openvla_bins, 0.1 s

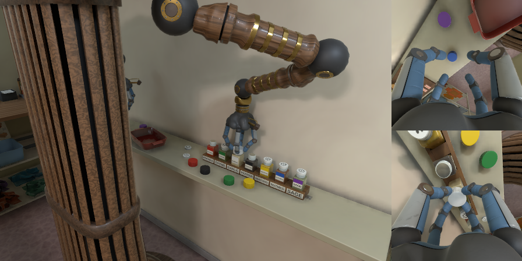R 202 80 1246, -2 92 38, -95 -14 28, 40, tips 0 -28 178, 29 0 179, 0 31 179, -30 1 178. L -446 -151 1638, 0 92 39, 77 25 -59, 75, tips 0 47 179, 47 0 179, 0 -47 179, -47 0 179. Base. Camera 1531, 1 -92 -39

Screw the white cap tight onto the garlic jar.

128 128 128 128 165 144 33 128 128 128 128 128 128 128 128 128 128 128 128 128 128 128 128 128 128 98 128 128 128 128 128 128 128 128 128 128 128 128 128 128 128
